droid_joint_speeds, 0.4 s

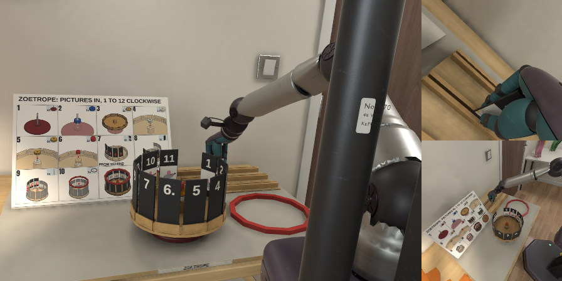R joints 1 61 31 64 -38 26 11, 730 217 63, 0 0 -100, 90 43 0, 0, tips 15 38 125, 21 54 126, 4 53 124, -13 49 122, -28 50 109. Torso joints 667. Base. Camera -407 314 460, 96 -7 -26, -5 -100 8

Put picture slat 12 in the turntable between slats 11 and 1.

[-0.03, -0.35, 0.00, 0.22, 0.01, 0.12, 0.29, 1.00, 0.000, 0.000, 0.000, 0.000, 0.000, 0.000, 0.000, 0.000, 0.000, 0.000, 0.000, 0.000, 0.000, 0.000, 0.000, -0.001, 0.000, 0.000, 0.000]
